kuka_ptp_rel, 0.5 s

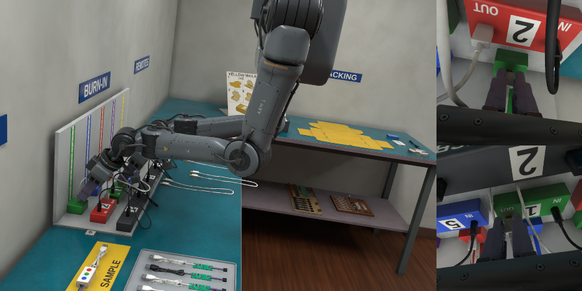R joints -10 -8 -24 93 35 -51 -15, 449 -84 56, 52 0 -86, 0 100 0, 15. L joints 2 -6 -25 82 28 -54 -4, 520 81 56, 52 0 -85, -1 100 0, 15. Torso joints 590. Base. Camera 148 1174 605, 1 -95 -30, -99 -5 14

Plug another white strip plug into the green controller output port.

R: PTP_REL {A1 -0.30, A2 -0.09, A3 0.16, A4 -0.99, A5 -0.43, A6 0.68, A7 0.53}
R: GRIP(0.0)
L: PTP_REL {A1 -0.01, A2 -0.03, A3 0.04, A4 -1.03, A5 -0.19, A6 0.02, A7 0.06}
L: GRIP(0.0)
SET_torso({t1 -1.1})
